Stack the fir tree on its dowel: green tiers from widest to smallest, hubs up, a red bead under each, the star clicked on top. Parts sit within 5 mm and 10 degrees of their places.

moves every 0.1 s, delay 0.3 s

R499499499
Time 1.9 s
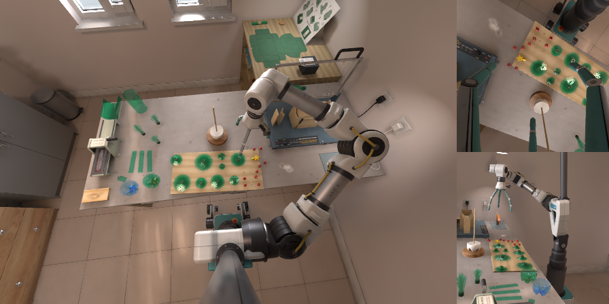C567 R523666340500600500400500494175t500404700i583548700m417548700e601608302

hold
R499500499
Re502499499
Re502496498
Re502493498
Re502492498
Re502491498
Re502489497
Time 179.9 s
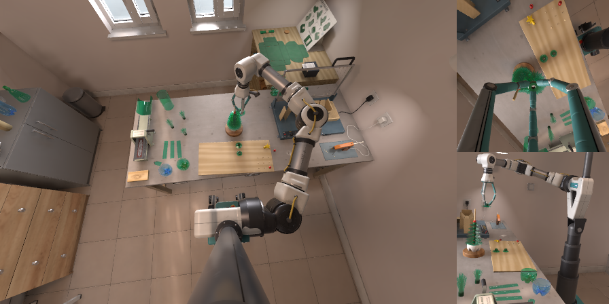C567 R515694409500600499418499442017t500486698i514507699m488507699e574627342

R493519518
R498516506
R500508501
hold
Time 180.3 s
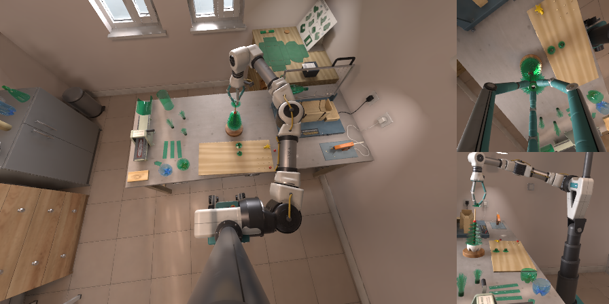C567 R511697421500600499418499442017t500486698i514507699m488507699e559631346

hold
hold
hold
hold
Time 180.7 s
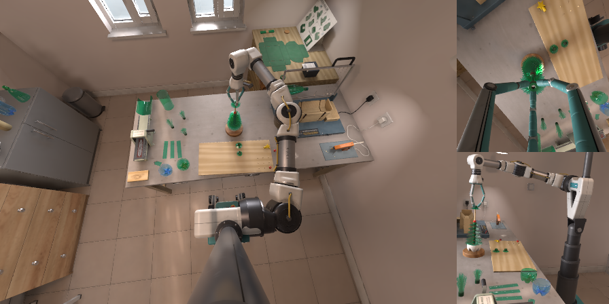C567 R510699422500600500418500442017t500486698i514507699m488507699e558632346

hold
R499499498
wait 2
R499500498
R499501498
R499503498
R499504498
R499505498i485493495
R499505499
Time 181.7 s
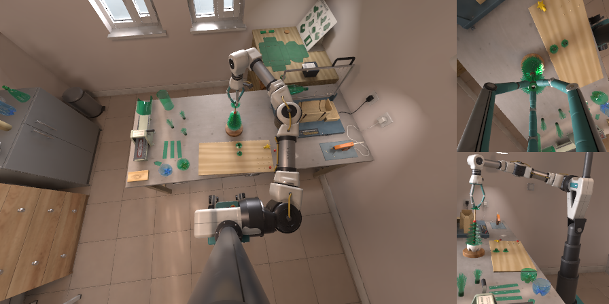C567 R510700422500600500418500442017t500486698i514507699m488507699e559633346

R499505499
R499505499
R499503498
hold
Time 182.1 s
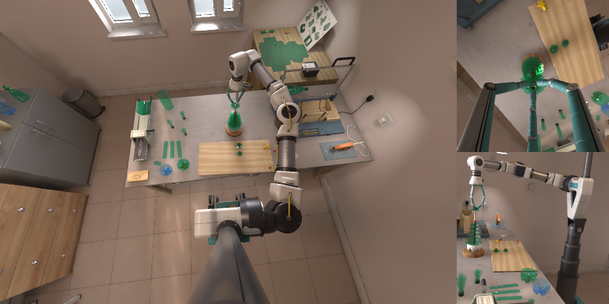C567 R510702422500600500418500442017t500486698i514508699m488507699e559634346

R499500498
Rt501507498i485493494
hold
hold
R499508498
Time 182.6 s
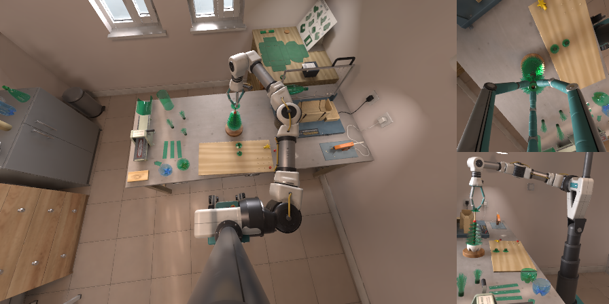C567 R510703422500600500418500442017t500486698i514508699m488507699e559634346

R499519498
R499532498
R499539498
R499538498
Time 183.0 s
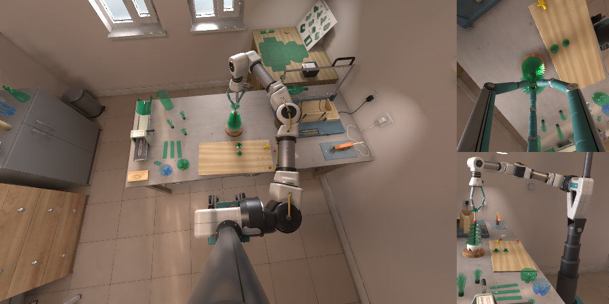C567 R510705422500600500418500442017t500485698i514508699m488507699e559635347

R499532498
R499519498
Rt500506498i489494496m511496496
Rt500502500i496498499m504499499
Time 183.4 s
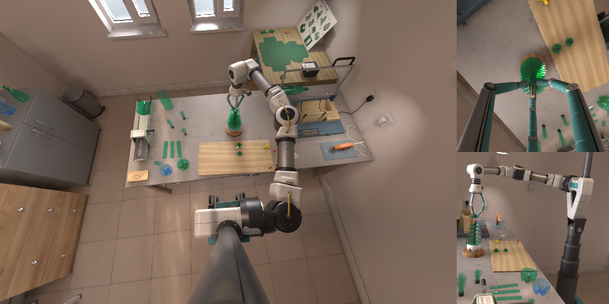C567 R510717422500600500418500442017t500485698i514508699m488507699e560642347

R499498498t500499500i501500500m499500500
Rt500499500i501501500m499501500
Rt500498500i502501500m499501500
Rt500498500i502501500m499501500
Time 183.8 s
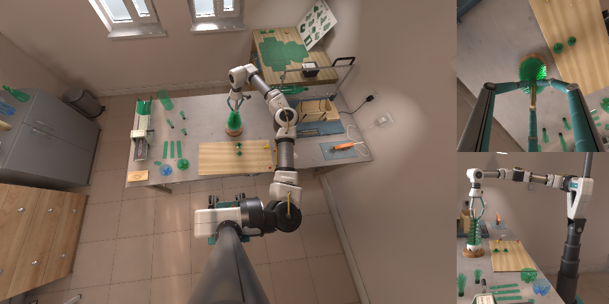C567 R510721422500600500418500442018t500484699i514508699m487507699e560643347

Rt500497500i503502500m498502500
Rm497502500
Rt500498500m496502500
R499494497
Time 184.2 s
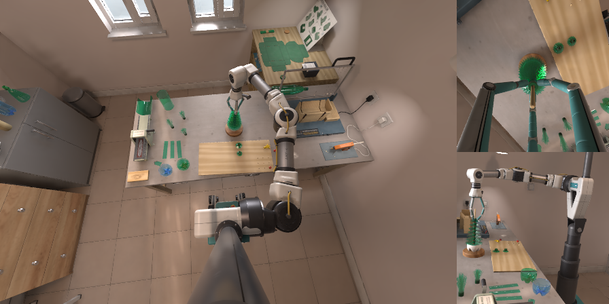C567 R510721422500600500418500442023t500482699i516509699m485508700e560643347

R500485495t500499501
R502480484
R504481468t500499500e530483493
R510491453
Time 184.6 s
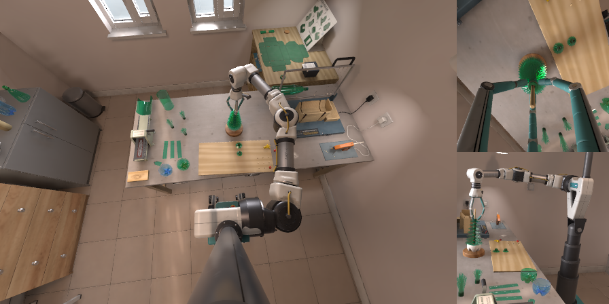C567 R510720422500600500418500442029t500480699i518510699m481511700e561642347

R519503446
R528515446
R534523450
R537528454
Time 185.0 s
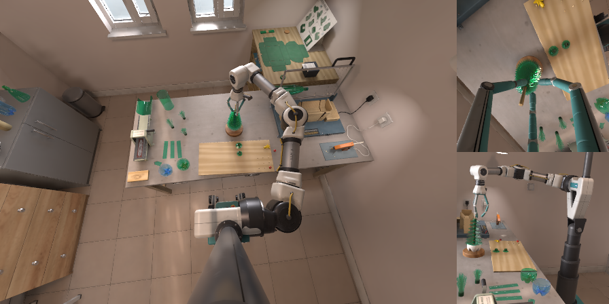C567 R513716412500600501418500442030t500478699i518510699m481511700e575637343

R538530455
R538531456
R538530456
R538530456
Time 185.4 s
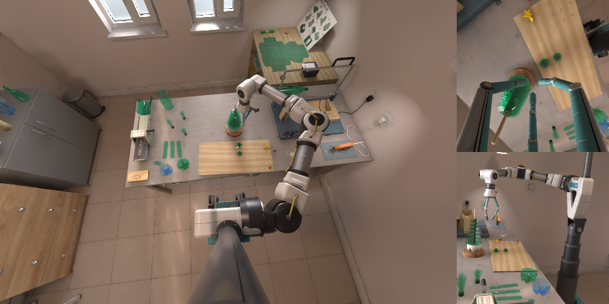C567 R522722397500600501418500442030t500478699i518510699m481511700e589638338

R538530456
R538531456e540512467
R539531456499500499500e537510466
R539530456
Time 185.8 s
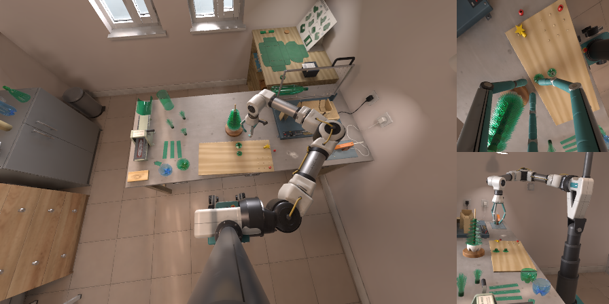C567 R537734381500600501418500442030t500478699i518510699m481511700e608643326

R538530455
R538530456
R538531456
R538530457
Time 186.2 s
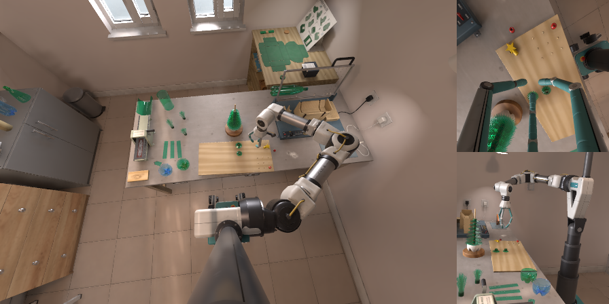C567 R550745367500600500418500442030t500478699i518510699m481511700e620647314

R538531456
R537531457
R535533459
R529531464
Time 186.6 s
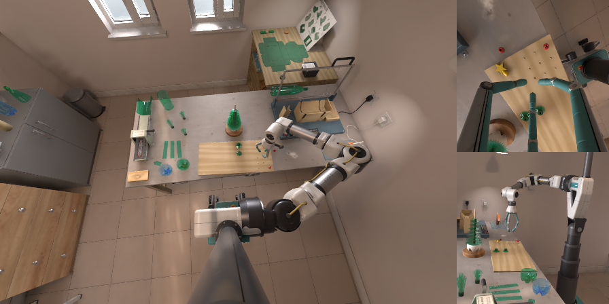C567 R561755354500600500418500442030t500478699i518510699m481511700e627650304

R522527472
R514519481
hold
hold
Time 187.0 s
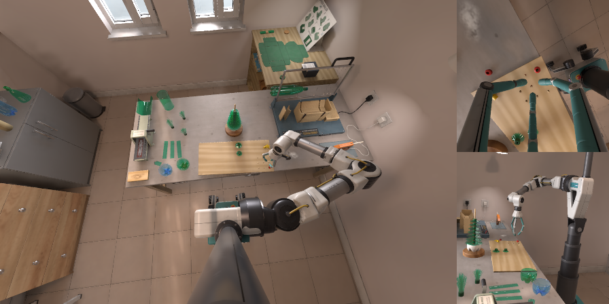C567 R574767339500600500418500442030t500478699i518510699m481511700e635655288

hold
R499499499
hold
hold
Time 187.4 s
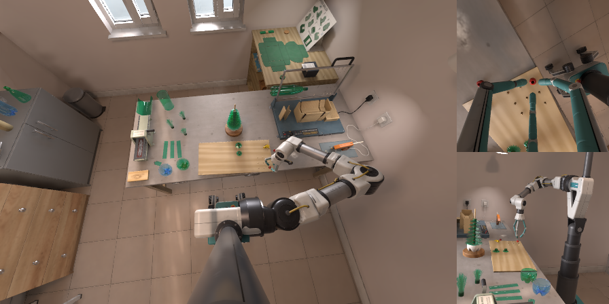C567 R577771336500600500418500442030t500478699i518510699m481511700e636655286

hold
hold
hold
R499499500
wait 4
R498505500
R498511500e499500505
R498517500e497501509
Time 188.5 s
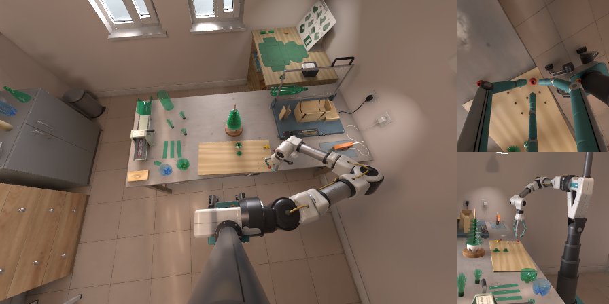C567 R577771336500600500418500442030t500478699i518510699m481511700e635655286

R499518500
R499517499
R499515499
R499510499
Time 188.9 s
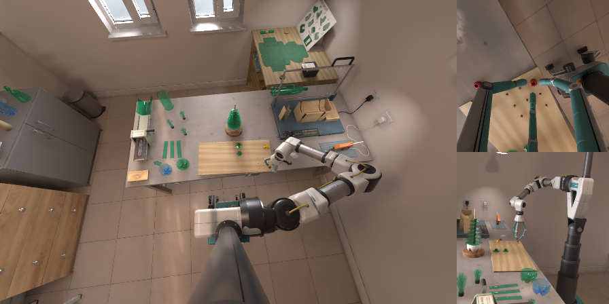C567 R577776336500600500418500442030t500478699i518510699m481511700e634656289

hold
hold
Rt500502500i498499500m503499500
Rt500504500i496498500m505497500
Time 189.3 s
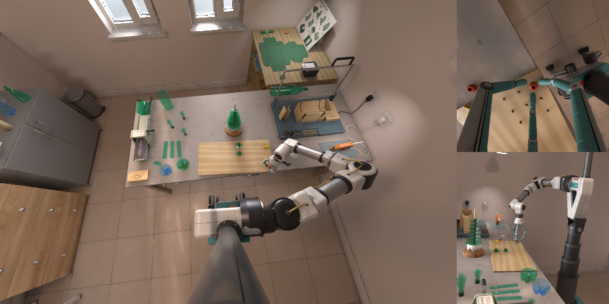C567 R577780336500600500418500442030t500478699i518510699m481511700e633657291

hold
Rt500504500i496498500m505497500
Rt500504500i496498500m505497500
Rt500504500i496498500m505497500
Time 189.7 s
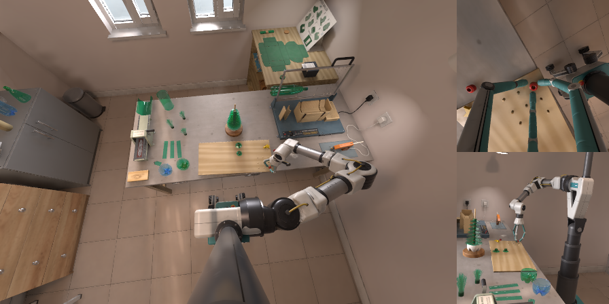C567 R577780336500600500418500442022t500482699i515509699m485508700e633657291

Rt500504500i500500501m501500499
Rt500501500i498499499m503499499
Rt500504499i492496497m508496497
Rt500507497i486492494m514492495
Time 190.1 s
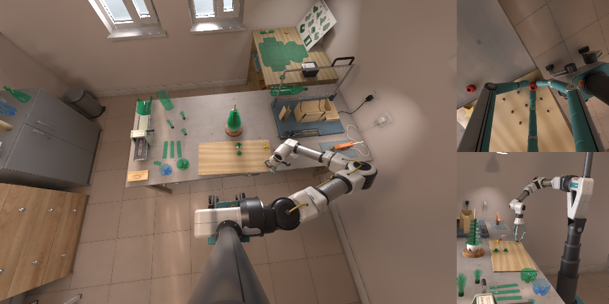C567 R577780336500600500418500442016t500485699i513508700m488507700e633657291

Rt500510496i485492494m515491494
hold
hold
R499487499m515491494
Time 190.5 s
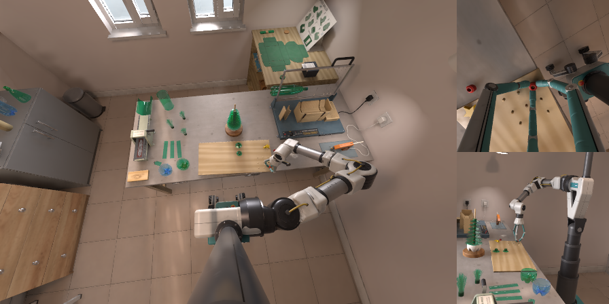C567 R577780336500600500418500442014t500487699i512507699m489506699e633657291

R498474500
R493458506
R487449514
R478447525
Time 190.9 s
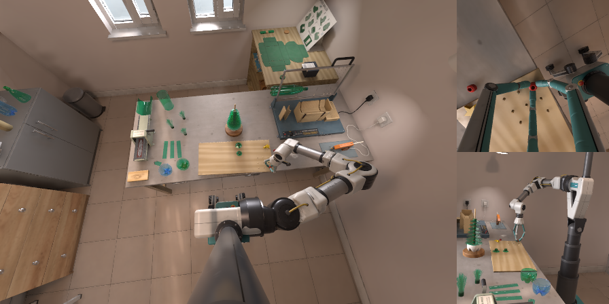C567 R577779336500600500418500442013t500487698i512507699m489506699e634657290

R471449534e489487526
R466453540e484484536
R465454542
R465455542
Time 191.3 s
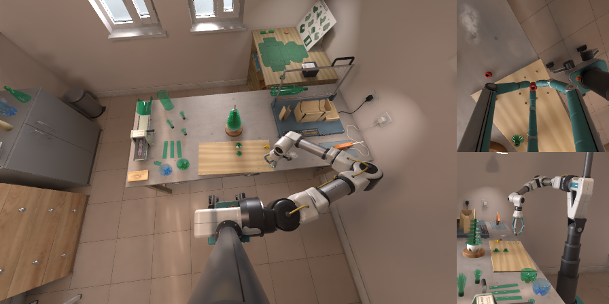C567 R571761344500600500418500442013t500487698i512507699m489506699e633653292

R465454542i486494495
R465455542
R465455542
R465455542
